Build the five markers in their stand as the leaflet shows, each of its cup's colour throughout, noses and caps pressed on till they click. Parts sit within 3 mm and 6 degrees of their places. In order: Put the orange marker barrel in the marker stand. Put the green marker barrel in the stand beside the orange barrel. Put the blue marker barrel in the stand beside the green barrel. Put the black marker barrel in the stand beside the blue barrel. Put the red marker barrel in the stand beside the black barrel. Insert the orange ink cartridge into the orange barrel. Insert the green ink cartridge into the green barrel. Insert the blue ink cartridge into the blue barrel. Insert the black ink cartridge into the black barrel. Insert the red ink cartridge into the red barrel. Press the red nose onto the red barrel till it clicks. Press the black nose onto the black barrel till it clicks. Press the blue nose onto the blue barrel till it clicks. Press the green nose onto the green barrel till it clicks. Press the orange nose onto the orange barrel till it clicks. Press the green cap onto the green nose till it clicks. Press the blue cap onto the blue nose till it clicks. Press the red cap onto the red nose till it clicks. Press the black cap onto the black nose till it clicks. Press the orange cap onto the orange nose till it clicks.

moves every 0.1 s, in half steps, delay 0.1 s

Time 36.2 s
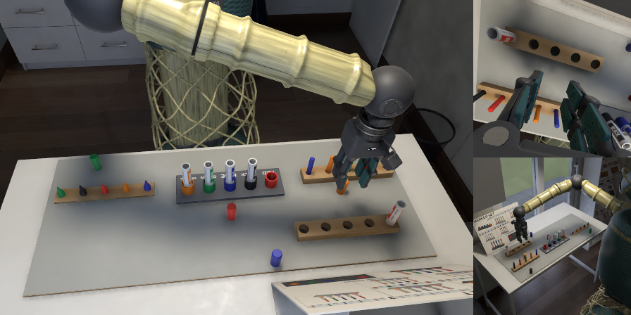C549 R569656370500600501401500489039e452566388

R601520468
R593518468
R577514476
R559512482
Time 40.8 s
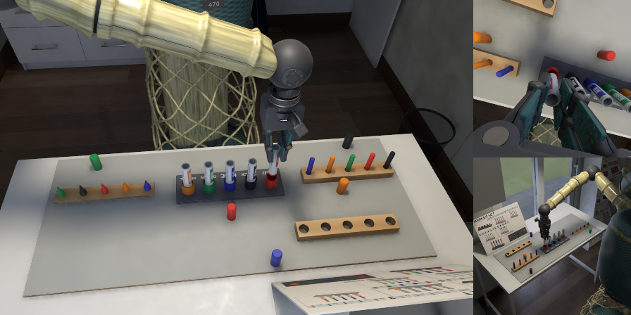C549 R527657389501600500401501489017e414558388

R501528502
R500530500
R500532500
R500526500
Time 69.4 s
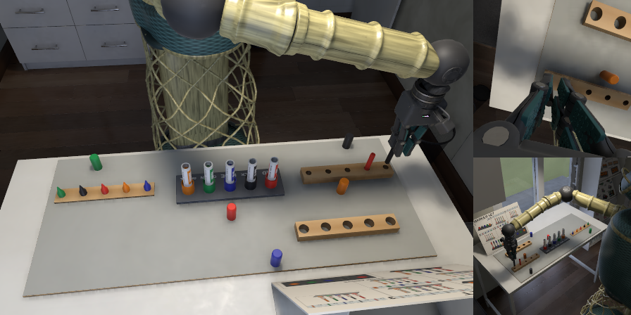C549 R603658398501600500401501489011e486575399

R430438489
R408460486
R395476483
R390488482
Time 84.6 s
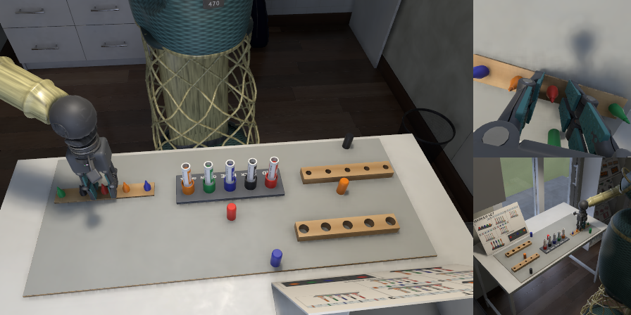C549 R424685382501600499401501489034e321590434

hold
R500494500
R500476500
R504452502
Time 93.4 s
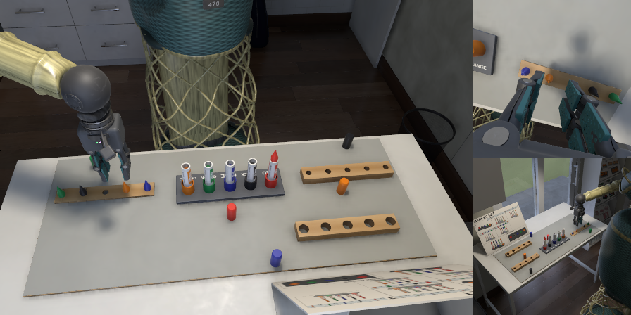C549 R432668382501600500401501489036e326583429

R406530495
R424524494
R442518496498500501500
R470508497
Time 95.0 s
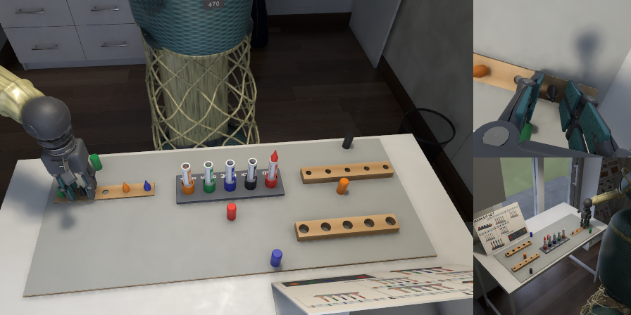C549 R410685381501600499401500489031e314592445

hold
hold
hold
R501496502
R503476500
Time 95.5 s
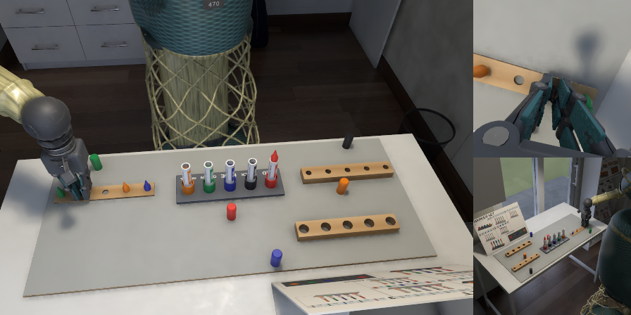C549 R410685381501600499401500489012e314592445

R508452501
R528438504
R551434505e519482471
R575442504e535476449
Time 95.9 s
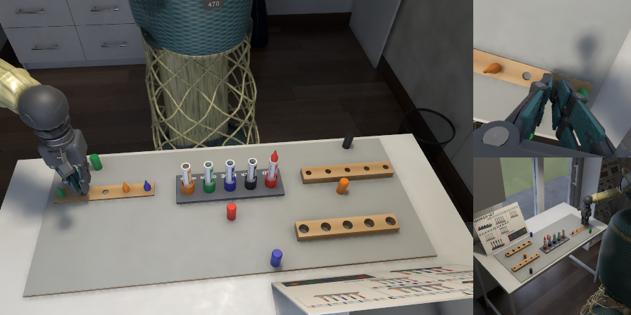C549 R413676381501600499401501489012e314591445

R591456505
R600464508
R603470508
R603472508
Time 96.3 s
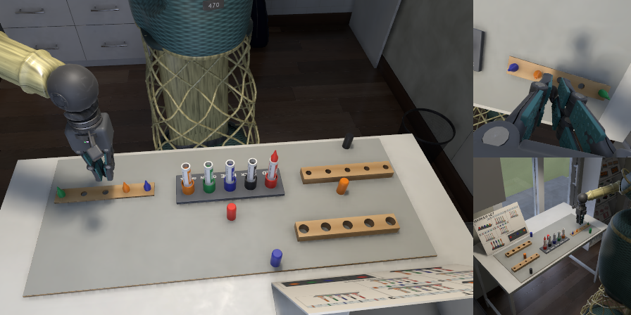C549 R431666382500600499401500489012e324584431

R602474507502500499500e574470428
R604474506
R603474508
R603474508
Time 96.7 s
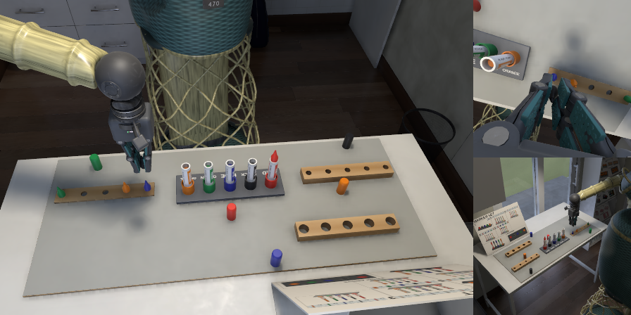C549 R454660384500600500401500489012e341576415

R602472507
R602472507e589476449
R602474507e590480453
R602474507e591478458
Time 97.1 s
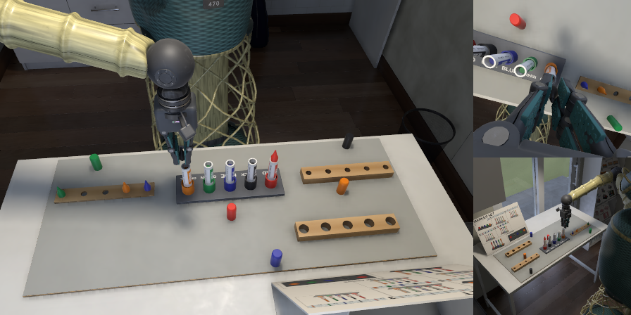C549 R477654386500600500401500489012e361569402

R602472507
R603478508
R600484508
R584498505
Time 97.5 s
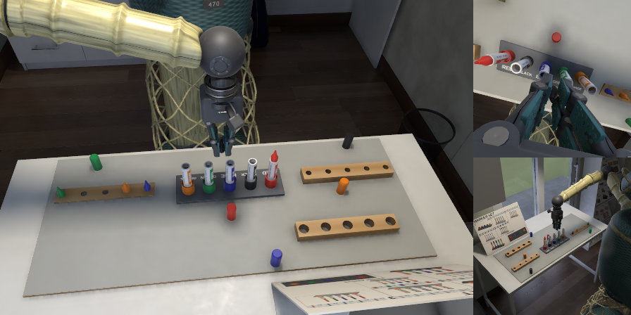C549 R499649387500600500401500489012e382563394

R560514503
R534530502
R518536501
R508524501
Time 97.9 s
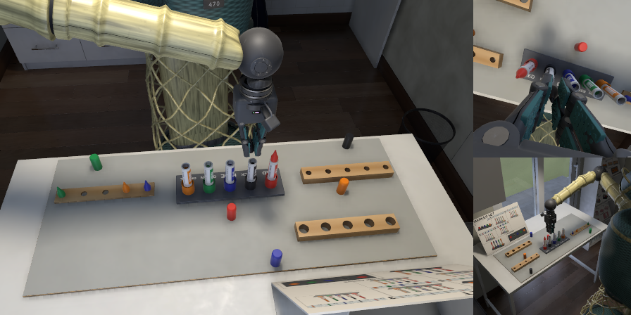C549 R514651388500600500401500489012e397563389

hold
hold
R498500501
hold
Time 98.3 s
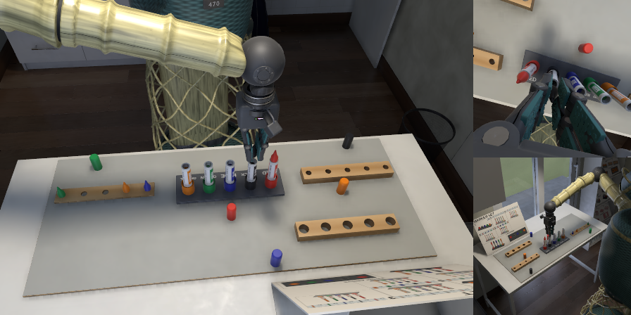C549 R515654388501600500401501489012e398564389

hold
R500500500
R500502500
hold
hold
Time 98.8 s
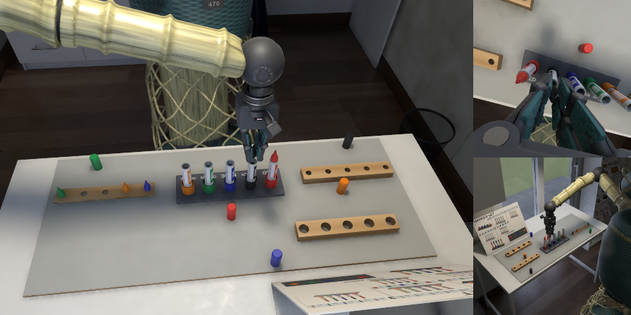C549 R515655388501600500401501489012e398564389

hold
R500510500
R502520499
R503524500e504520495
R501520502
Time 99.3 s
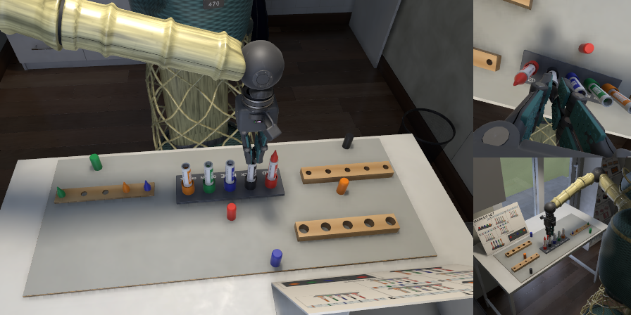C549 R515657388501600500401501489012e398566388

R500522500
R500526500
R501520502
R498516501503500500500
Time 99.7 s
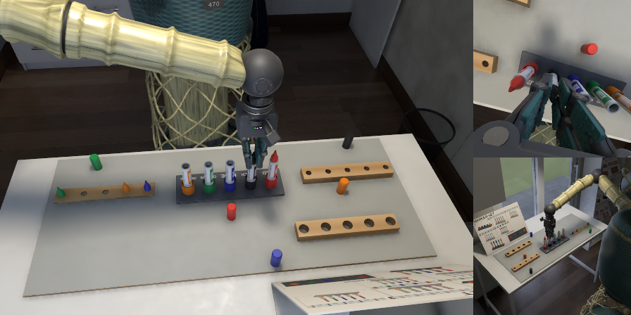C549 R515660388501600499401501489012e399568388

R498500501
R500482500
R501480502
R501486502
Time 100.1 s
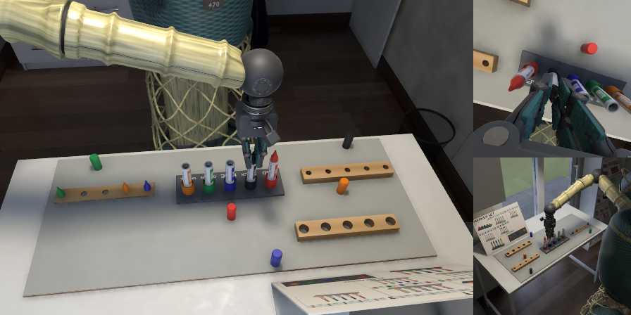C549 R515659388501600500401501489012e399568388

hold
hold
R500506500
R501512502
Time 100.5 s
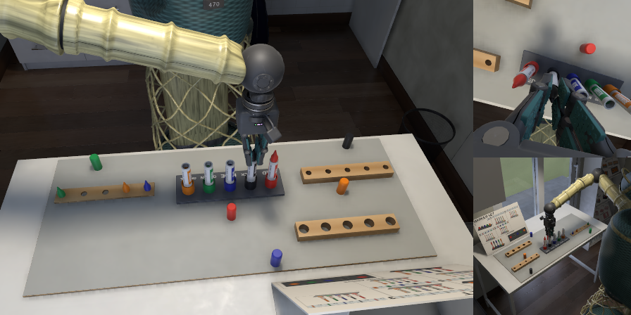C549 R515658388501600500401501489012e398567388

R501512502
R501508502500500500523
hold
hold
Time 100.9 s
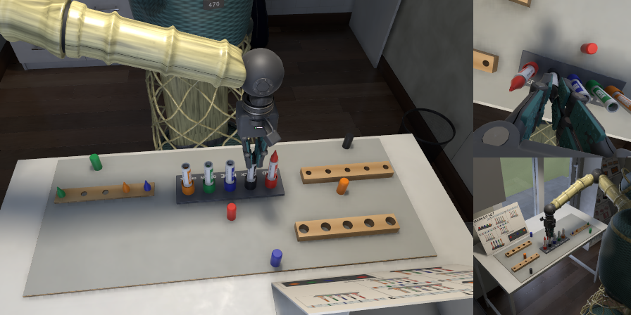C549 R515660388501600500401501489013e399568388

R500500500
R500498500
R500478500
R498454501
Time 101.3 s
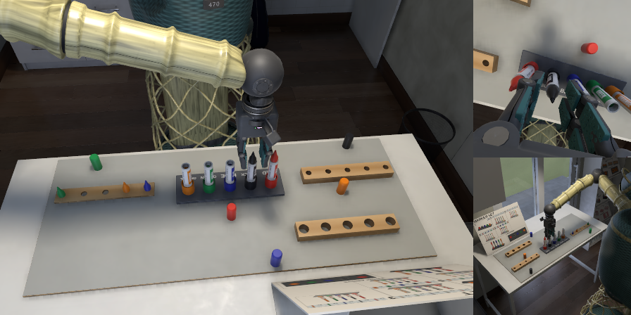C549 R515660388501600500401501489035e399568388

R491438502
R483434500
R472448499
R462468499
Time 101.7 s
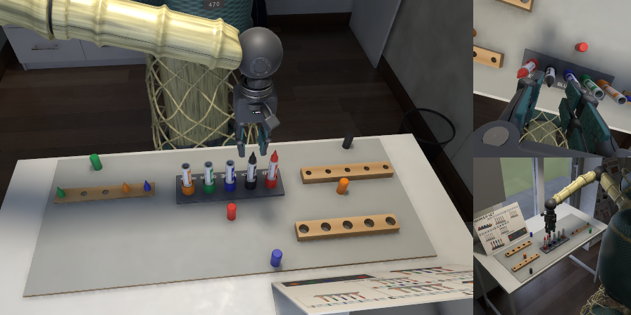C549 R513648388501600500401501489035e395562390

R440490497e440504517
R423506497e424514521
R410520497e415522526
R406530497498500501500e413526530
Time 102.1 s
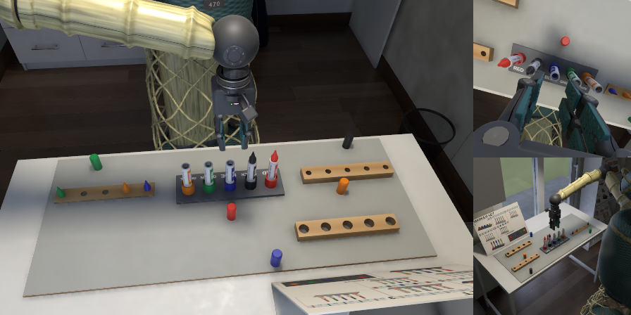C549 R500645387501600500401501489035e382562394

R406534497
R406536497
R406534497
R406536497
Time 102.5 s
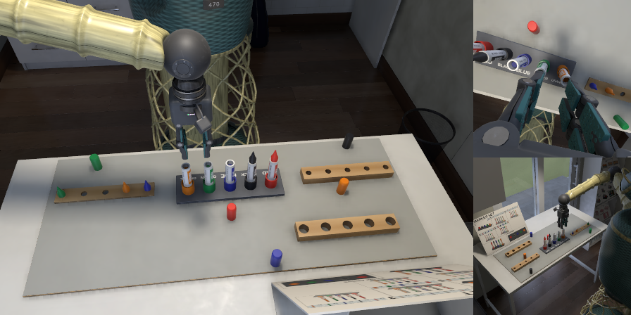C549 R479652386501600499401501489035e362567402

R408538496
R412544498e426538547
R426554497e440540540
R439564498e455542530
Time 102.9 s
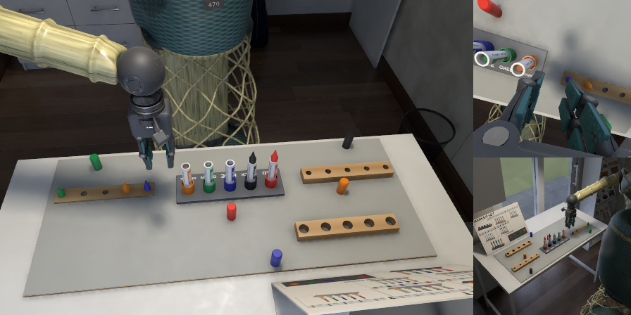C549 R459660386501600499401501489035e344575412

R464562499e476530515
R483550500
R496528501
hold
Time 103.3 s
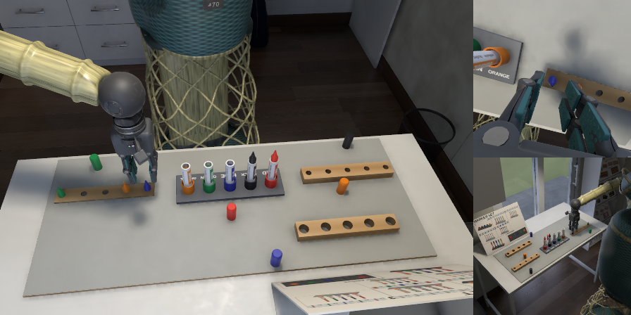C549 R449674385501600500401501489035e338582416

R501500502
hold
R502506499
R503536500
